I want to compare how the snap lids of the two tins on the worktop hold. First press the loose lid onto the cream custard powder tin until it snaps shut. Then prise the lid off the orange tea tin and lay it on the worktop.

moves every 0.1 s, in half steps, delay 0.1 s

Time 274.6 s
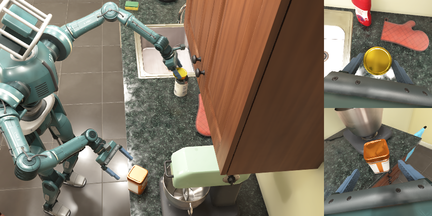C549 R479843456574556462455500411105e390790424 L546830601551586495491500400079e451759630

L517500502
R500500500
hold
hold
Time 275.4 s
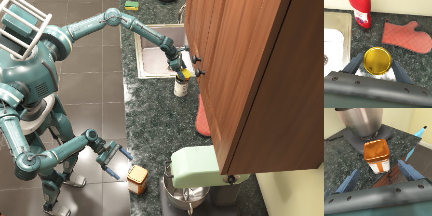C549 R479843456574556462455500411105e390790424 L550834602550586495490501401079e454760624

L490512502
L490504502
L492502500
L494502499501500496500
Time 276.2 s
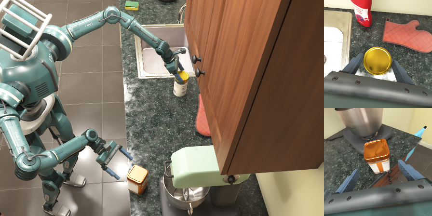C549 R479843456574556462455500411105e390790424 L547838603556583495490501400079e453756625

hold
hold
hold
hold
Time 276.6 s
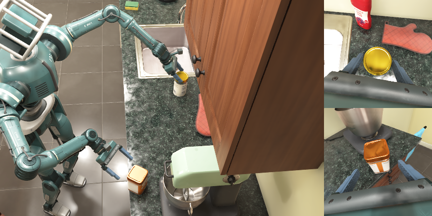C549 R479843456574556462455500411105e390790425 L546838603561579495490501400079e452754624

L500508500e499508506
L498514500e503512505
L497520503e503510503
L492520502e501508504
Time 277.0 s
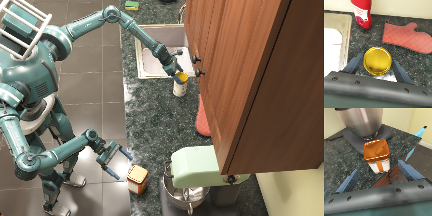C549 R479843457574556462455500411105e390790424 L546840603561579495490501400079e452756625

L490522502e501508504
L489530505e501510504
L491530506e502510501
Le502510501
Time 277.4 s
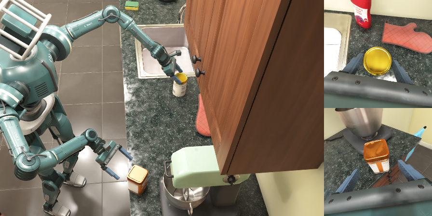C549 R479843456574555462455500411105e390790424 L545841602563577494490500400079e452756626

L491530506501498506500
hold
hold
L493542506e507522502
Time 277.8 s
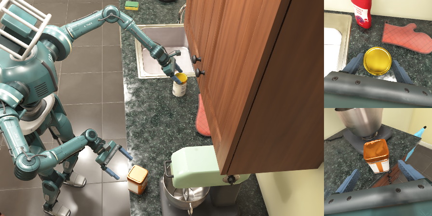C549 R479843456574555462455500411105e390790424 L545841602564577494491500400079e452756625

L495554503e510530500
L495564503e514528488
L495566503
hold
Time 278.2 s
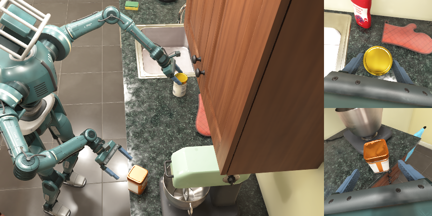C549 R478842456574555462455500411105e390790425 L546843602565576494491500400079e453758625

L493558506
L493540504
L495518503e496516524
L497498503e492514533
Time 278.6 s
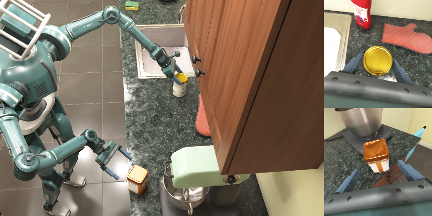C549 R479843456574555463455500411105e390790425 L546843602564576494491500400079e453757624

L497480503e490504527
L499476502
hold
hold
